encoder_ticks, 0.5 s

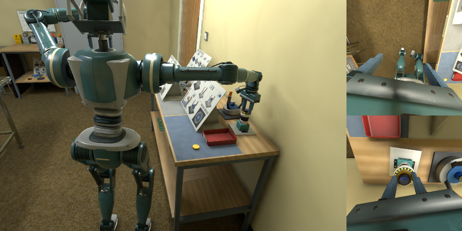R joints 51 99 -72 62 -75 75 22, 251 -731 141, 0 0 -100, 87 50 0, 39. L joints 138 40 -108 104 -52 97 -120, 382 166 420, 0 0 -100, 0 -100 0, 110. Torso joints 423. Base. Camera -822 -365 684, 87 6 -50, 8 -100 3
2629,3175,1234,2758,1193,2899,2302,39,3624,2506,823,3227,1460,3149,681,110,423,0,0,2048

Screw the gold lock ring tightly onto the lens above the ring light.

2577,3177,1272,2758,1207,2891,3033,0,3624,2507,823,3227,1460,3149,682,110,423,0,0,2048
